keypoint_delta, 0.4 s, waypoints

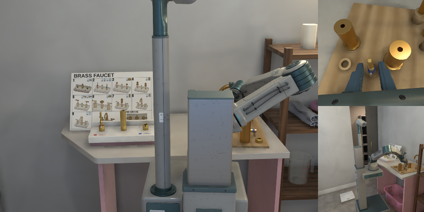R 313 625 1829, -12 76 64, 98 0 19, 26. Base. Camera 706, -1 29 96, 100 2 0

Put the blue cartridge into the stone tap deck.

R498523510500500500500500500 B500500500
